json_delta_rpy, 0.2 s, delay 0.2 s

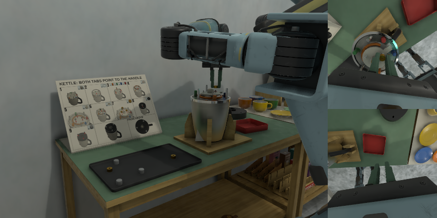R 393 -329 297, -1 0 -100, 1 -100 0, 16. L 448 -29 241, -1 0 -100, -88 -47 1, 17. Base. Camera -159 874 395, 69 -68 -23, -70 -71 0

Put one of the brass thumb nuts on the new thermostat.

{"left": {"position": {"x": -0.1, "y": 0.0, "z": -2.1}, "grip": 0.09}}
